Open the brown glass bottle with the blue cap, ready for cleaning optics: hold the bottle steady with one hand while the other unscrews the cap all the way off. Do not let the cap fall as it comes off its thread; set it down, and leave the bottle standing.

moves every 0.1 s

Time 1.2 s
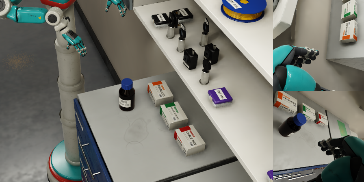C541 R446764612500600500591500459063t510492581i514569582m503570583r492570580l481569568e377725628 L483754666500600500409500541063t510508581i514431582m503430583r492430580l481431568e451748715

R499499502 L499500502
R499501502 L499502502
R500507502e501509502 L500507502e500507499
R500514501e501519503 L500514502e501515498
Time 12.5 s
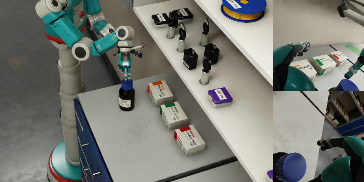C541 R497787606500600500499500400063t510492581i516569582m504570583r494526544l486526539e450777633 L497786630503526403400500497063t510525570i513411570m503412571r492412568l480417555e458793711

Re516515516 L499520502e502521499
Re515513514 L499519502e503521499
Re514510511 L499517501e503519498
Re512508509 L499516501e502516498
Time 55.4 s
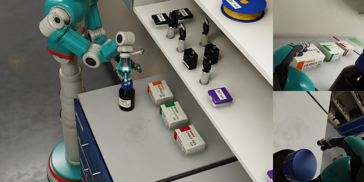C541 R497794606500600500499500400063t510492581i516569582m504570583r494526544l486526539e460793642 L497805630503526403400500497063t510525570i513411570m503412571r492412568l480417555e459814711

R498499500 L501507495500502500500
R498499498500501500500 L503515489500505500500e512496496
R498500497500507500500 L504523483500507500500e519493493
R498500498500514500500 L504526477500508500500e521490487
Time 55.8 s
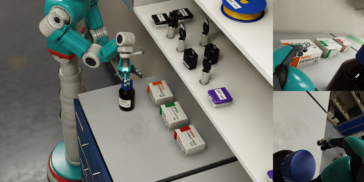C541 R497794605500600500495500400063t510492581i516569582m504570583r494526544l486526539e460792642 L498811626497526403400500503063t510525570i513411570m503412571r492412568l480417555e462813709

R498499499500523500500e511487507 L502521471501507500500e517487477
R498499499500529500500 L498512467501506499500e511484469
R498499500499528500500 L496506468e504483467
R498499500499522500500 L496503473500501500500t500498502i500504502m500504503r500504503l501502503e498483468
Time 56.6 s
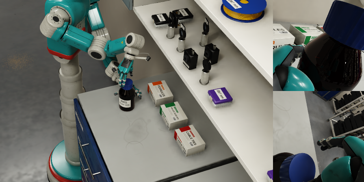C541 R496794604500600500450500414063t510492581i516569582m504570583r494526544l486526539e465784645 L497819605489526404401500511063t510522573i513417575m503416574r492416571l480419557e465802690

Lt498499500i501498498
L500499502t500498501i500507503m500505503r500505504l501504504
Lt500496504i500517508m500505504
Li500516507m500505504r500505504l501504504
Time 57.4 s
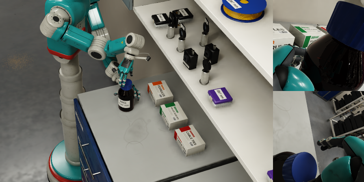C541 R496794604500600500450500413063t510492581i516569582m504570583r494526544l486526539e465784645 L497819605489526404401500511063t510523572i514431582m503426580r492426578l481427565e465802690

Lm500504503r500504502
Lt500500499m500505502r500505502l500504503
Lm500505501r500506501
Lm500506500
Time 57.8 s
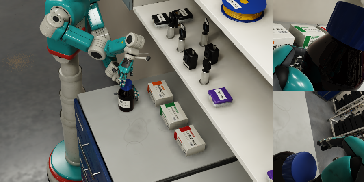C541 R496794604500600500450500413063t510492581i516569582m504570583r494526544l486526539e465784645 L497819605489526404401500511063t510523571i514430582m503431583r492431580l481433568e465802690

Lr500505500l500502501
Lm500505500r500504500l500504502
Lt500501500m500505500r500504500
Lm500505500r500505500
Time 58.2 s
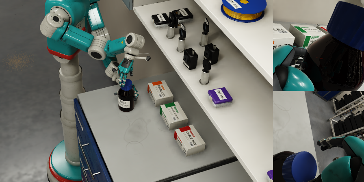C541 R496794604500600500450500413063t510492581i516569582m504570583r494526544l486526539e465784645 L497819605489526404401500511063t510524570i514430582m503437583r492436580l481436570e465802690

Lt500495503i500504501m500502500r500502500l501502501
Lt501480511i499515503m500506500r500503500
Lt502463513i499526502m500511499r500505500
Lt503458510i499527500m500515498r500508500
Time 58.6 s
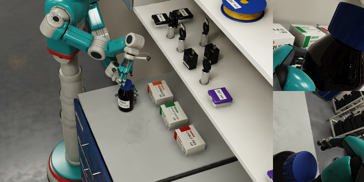C541 R496794604500600500450500413063t510492581i516569582m504570583r494526544l486526539e465784645 L497819605489526404401500511063t510514579i514437584m503438583r492438580l482438571e465802690

L499499502t503462504i500528498m500520496r500511500l500501500
L499500502t501457501i500533493m500525494l500509501
L499501502t500455499r501511500e504498499
L499501502t498455499i499530493e505497499
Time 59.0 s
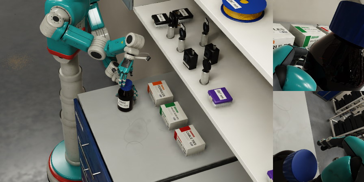C541 R496794604500600500450500413063t510492581i516569582m504570583r494526544l486526539e465784645 L497819605489526404401500511063t513513579i515440583m502440583r492440581l482444572e465802690

hold
Lt495456499i499530493m501524494l500504501
hold
hold
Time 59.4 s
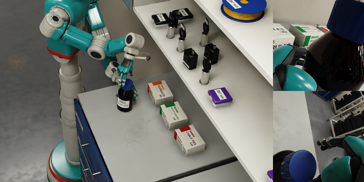C541 R496794604500600500450500413063t510492581i516569582m504570583r494526544l486526539e465784645 L497819605489526404401501511062t515512579i514440583m503440583r492440581l482445572e466802690

R499501501500506500500 Lt494456498r500510499l501503500
R499503502500512500500
R499504502500516500500
R499505502500518500500
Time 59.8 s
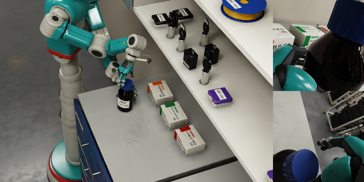C541 R496796604500600500438500422063t510492581i516569582m504570583r494526544l486526539e467781645 L497819605489526404401501511062t514513579i514440583m503440583r492440581l482445572e466802690

R499505502499518500500
R499504502499518500500 Lt494455498i499531493r501511500l502504500
R499504502500517500500
R499504502500515500500
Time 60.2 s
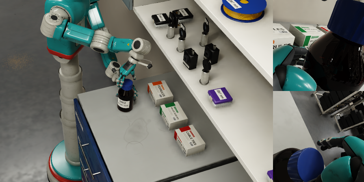C541 R497798604499600500420500441063t510492581i516569582m504570583r494526544l486526539e468775644 L497819605489526404401501511062t514513579i514440583m503440583r493440581l483445572e466802690

R498503502500512500500 Li499530493r500510500
R498502502500509500500
R498501502500507500500
R498501502500506500500t500505501i500495501m500495500 Li499530494m500524494r500508500
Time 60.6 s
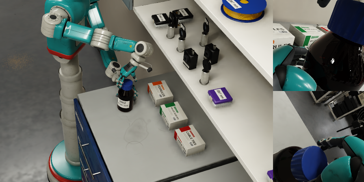C541 R497799604499600500412500453063t510492581i516569582m504570583r494526544l486526539e469770641 L497819605489526404401501511062t514513579i514440583m503440583r492440581l483445572e466802690

R497503502500505499500
R497505502500503499500m500499500
R498503503499502500500t500514501i499493501m500495500r500500499l500500499
R498501502t500501500i499500500m500499500r499500500l500501500
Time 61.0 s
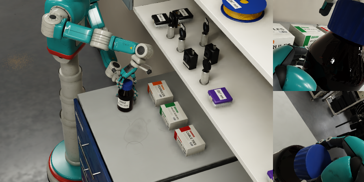C541 R497801604500600500409500458056t510499583i516564583m504566583r494526544l486526539e469769639 L497819605489526404401501511062t514512579i514440583m503440583r492440581l483445572e466802690

R497499502500500500500t500514501i499494501m500491500r500500499l500500499
Rt500500499i500499499m500495500r500500501l500500501
R497499502t500500499m500495500
Rt500494499i501504499m500499500
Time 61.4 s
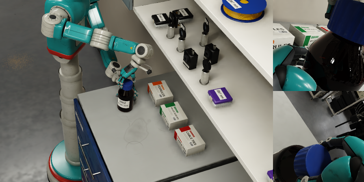C541 R497801604500600500409500458045t510505583i515560583m504560583r494526544l486526540e469769639 L497819605489526404401501511062t514512580i514440583m503440583r492440581l483445572e466802690

Rt501515499i500494501m500490499r500500499l500500499
Rt503536491i499483500m500481495r500500498
Rt505546480i498474498m499475492l501500498 Lr501508500l500504501
R497499502500499500500m499474491r500500498
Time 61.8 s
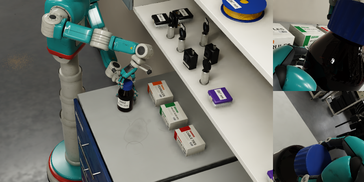C541 R497801604500600500409500458039t511509583i516558584m504558583r494526542l486526539e469769639 L497819605489526404401500511062t514512580i514440583m503440583r492440581l483445572e466802690

R497499502500492500500t505543475i498474493m499470488r500500498l501500498
R497500502500483500500i498473493
R496499502500467500500t504541478i498476494m500472490r500500498l500500498e496535521 Lm500524494l501503501
R497499502500453500500t502543476r500500498e488546516
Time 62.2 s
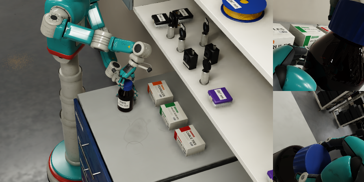C541 R496801604500600500423500437037t517509582i515556583m503555583r494526541l487526537e468778646 L497819605490526404401500511062t514512580i514440583m503440583r493440581l483445572e466802690

R499498502500444499500t497544475i499476494l500500498e480547505
R499498501499442499500t491544475i501475494r500500498e475541491 Lt495455498l500502500
R499498501499442499500i502474493e472534478
R499498501500442500500e470526468
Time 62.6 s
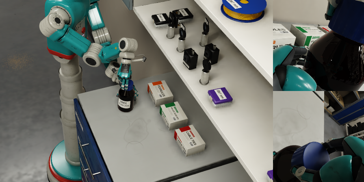C541 R496801604500600500492500400036t521509582i514556583m502554583r494526538l486526535e458796644 L497819605491526404400500510062t514512580i514439583m503440583r493440581l483444572e466802690

R498499501500442500500t491544475i500475494r500501499l500501499e472518469
R498499500500443500500i499477494m501474489e474511471
R499498500500444500500e473504467
R499498500500444500500t506545475i497480495r499501500l500501500
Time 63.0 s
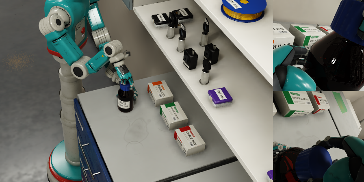C541 R496801605499600500569500428036t499509581i520553583m510557583r494527537l486527534e447801630 L497819605490526404401501511062t512512580i515439583m504439584r493439581l483443572e466802690

R498498500500444499500t514544477i495482496m493472489
R498498499500445499500t519542478m492471488
R499498498501445499500t522542478i494482496r500501499
R500498498501444500500t522543476m492470487
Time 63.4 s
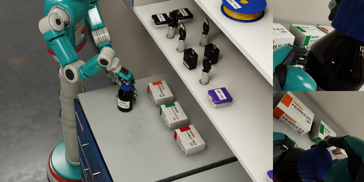C541 R496801605499600499600501501035t497510580i520553583m511557583r493528537l486528534e442798622 L497819605490526404401500511062t513512580i514439583m504439584r493439581l483444572e466802690

R501498498501444499500t521544475i494481495e503472476
R501498499501444499500e504466476
R500499500501445500500t512547473m497473488e511460481
R499498500501446499500t504545476i497481496m499477490
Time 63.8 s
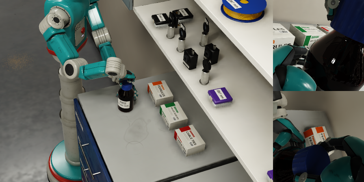C541 R496801604499600499567501574037t517507582i516555583m503554583r493528537l486528534e445785613 L497819605490526404401501511062t512512580i515439583m504439584r493439581l483444572e466802690

R499498501501454499500t498537486i499486498m500482494l500500499
R500498502501464499500t497528493i500488499m501486496
R498498502500479499500t498510499i500495499m500495499l500500501
R497498503t499499500i500500499m500501500l500500501
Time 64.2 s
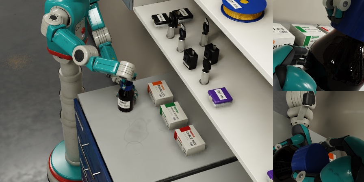C541 R497801603500600500520500598038t520508582i515557583m503555583r493528537l486528533e454770615 L497819605490526404401500511062t513512580i515439583m504440584r493439581l483444572e466802690

Rt499497500i500502500m500503500
Rt499495499i500504500m499504500
Rt495484499i500511500m500514500r500498502l501499502
Rt493489500m501511500r500499504l500500502
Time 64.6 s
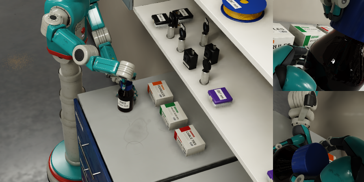C541 R497800603500600500520500598051t518501582i515562583m502561583r493528537l486527534e454770615 L497819605490526404401500511062t513512580i515439583m504440584r493439581l483444572e466802690

Rt493495500i500505500m502504499r500499503l500499503
Rt495502500i500497500r500500502
Rt497503500r500501503
Rm500499500r500500502l500500501
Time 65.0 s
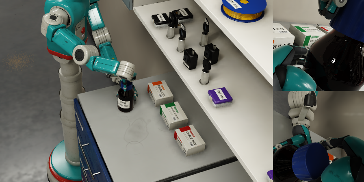C541 R497800603500600500520500598059t511496582i515565583m504565582r493527541l485526537e454770615 L497819605489526404401500511062t513512580i515439583m504439584r493439581l483444572e466802690

Rr500500502
Rr500499502l501499502
hold
hold
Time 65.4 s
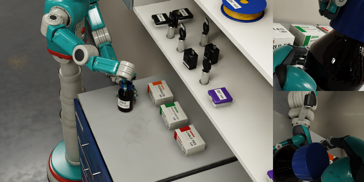C541 R497801603500600500520500598058t510497582i515565583m504565582r494526543l486526539e454770615 L497819605489526404401500511062t513512580i515439583m504439584r493439581l483444572e466802690

R498500503500511500500t500496500i500504500m500504500
R498500503500524500500
R497499502500538500500e472532490 L499500502
R498499502500549500500
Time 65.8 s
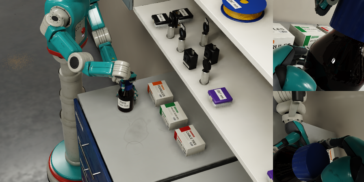C541 R497801603500600500550500587063t510493582i515569582m504568583r494526544l486525539e447780612 L497819605489526404401501511062t513512580i515439583m504440584r493439581l483444572e466802690

R499499503500554500500
R499499503500555500500
R500498503500555500500
R500498503500555500500
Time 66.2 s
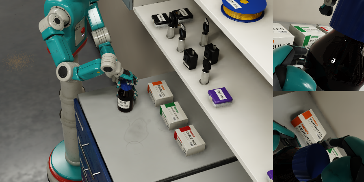C541 R496801604500600499597501525063t510493582i515569582m504569583r494526544l486525539e436791611 L497819605489526404401501511062t513512580i515439583m504439584r493439581l483444572e466802690

R500499503500556499500e499514510
R500499502500556499500
R500499502500555500500
R500499501500553500500
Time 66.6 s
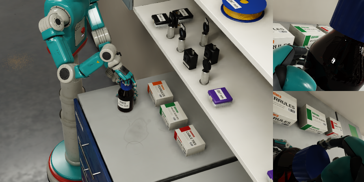C541 R496801604499600500585500447063t510493582i515569582m504569583r494526544l486525539e437795616 L497819605489526404401501511062t513512580i515439583m504439584r493439581l483444572e466802690

R499499501500544499500
R499499501500534499500
R499499501500529500500
R501498501499528499500e525505529
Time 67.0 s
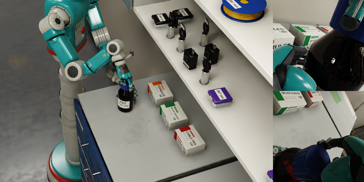C541 R496801604500600500544500410063t510493582i515569582m504569583r494526544l486525539e444795620 L497819605489526404401501511062t513512580i515439583m504440584r493439581l483444572e466802690

R500498501499532500500e533508548 Lt497455498r499508500l501503501
R498501503500536501500e533501548
R498501503500539501500e528490536
R498500501500545501500e527479528
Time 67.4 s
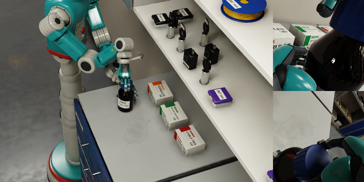C541 R497801604500600500495500400063t510493582i515569582m504569582r494526544l486525539e457796639 L497819605489526404401500511062t513512580i515439583m504440584r492439581l483444572e466802690

R498499500500552500500t500503501m500499500 Ll500501500
R499499500500555500500t500511502i500497501m500495501r500500499l500500499
R498499501499553501500t500502500i500499500m500499500r500501500l500501500
R498500502499544501500t500512501i500495501m500494500r500500499l500500499
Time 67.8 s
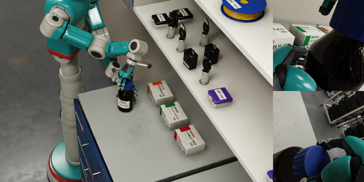C541 R497801604500600501426501433056t510500583i515567583m504566583r494526543l486526539e467780644 L497819605489526404401501511062t513512580i515439583m504439584r492439581l483444572e466802690

R499500503499533501500t499495499i501500500m500501500r500500501l500500501 Ll500503501
R499499503500518500500
Ri500504499
R497500502500501500500i500503499 Ll501501500
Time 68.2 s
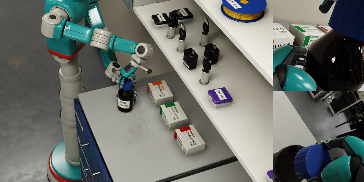C541 R497800604500600500409500458060t509496582i516566583m504566583r494526544l486526540e469769639 L497819605489526404401501511062t513512580i515439583m504440584r492439581l483444573e466802690

Rr500500499
Ri500501500
hold
hold
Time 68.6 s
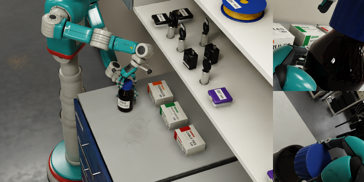C541 R497801604500600500409500458062t509495582i516567583m504567583r494526543l486526540e469769639 L497819605489526404401500511062t513512580i515439583m504440584r492439581l483444572e466802690

Rt501503500i500498500m500498500
R497499501t501505500m500496500
Ri500496500
Rt500504500i500496500m500496500
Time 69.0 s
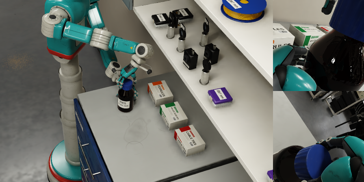C541 R497800604500600500409500458055t510499582i516564583m504563583r494526543l486526540e468768639 L497819605489526404401501511062t513512580i515439583m504440584r492439581l483444572e466802690

Rt500505500m500496500
Rt500505500i500497500m500496500
Rt500505500i500497500m500495500
Rt500505500i500497500m501500500
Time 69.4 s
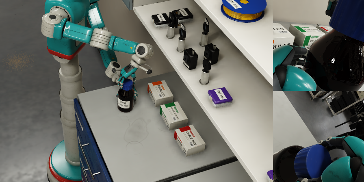C541 R497801604500600500409500458046t510504582i516560583m504560583r494526543l486526540e468768639 L497819605489526404401501511062t513512580i515439583m504440584r492439581l483444572e466802690

Rt500505500i500497500m500501500
Rt500501500i500497500 Lr501508500l499502500
Rt500510499i500496500m500494499l500500499
Rt502529492i499486499m500484497r500500499l500500498
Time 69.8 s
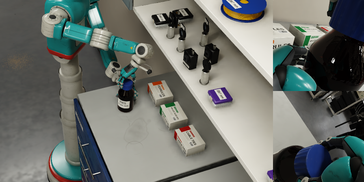C541 R497801604500600500409500458043t510506582i516559583m504561583r494526543l486526540e468768639 L497819605489526404401500511062t513512580i515439583m504440584r493439581l483444572e466802690

Rt505543479i498476496m500476493r500500498
R497499502500498500500t506545475i498473494m499474492l501500498 Ll501503501
R497499501500489500500t506544474i497471493m499472491r500500498
R497499502500477500500t504538482i498475495m500477494r500500498l501500498
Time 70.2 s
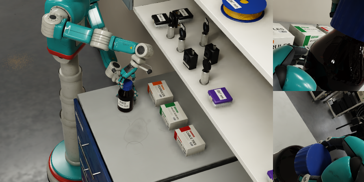C541 R497801603500600501412500452039t511509582i515558583m502558583r494526541l486526537e469771641 L497819605489526404401501511062t513512580i515439583m504440584r493439581l483444572e466802690

R497499502500463500500t503535485i499478496m502481495e495536525 Lr500508500l500502500
R497499502499452500500t501535485r500500498e487545516
R498499502499446499500t501538483m502480495l500500498e480546503
R498499501500444499500t503542479i498476495m501478493r500500498e476540489
